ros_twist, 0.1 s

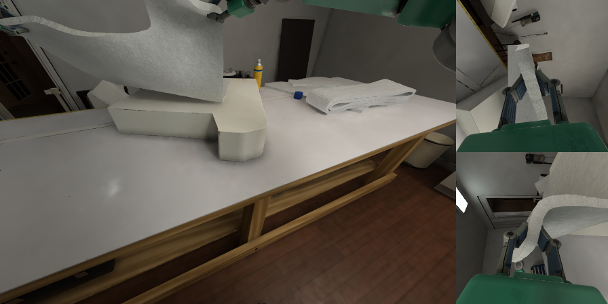R 741 43 427, 64 74 -21, -27 -4 -96, 8. L 745 634 397, 96 12 -26, 26 2 97, 10. Base. Camera 132 -2 375, 79 0 -62, -1 -100 0

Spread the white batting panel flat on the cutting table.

right_twist: {linear: {x: 0.000, y: 0.000, z: 0.000}, angular: {x: 0.00, y: 0.00, z: 0.00}}
right_gripper: {position: 0.000}
left_twist: {linear: {x: 0.000, y: 0.000, z: 0.000}, angular: {x: 0.00, y: 0.00, z: 0.00}}
left_gripper: {position: 0.000}
cmd_vel: {linear: {x: -0.125, y: 0.240}, angular: {z: 0.06}}
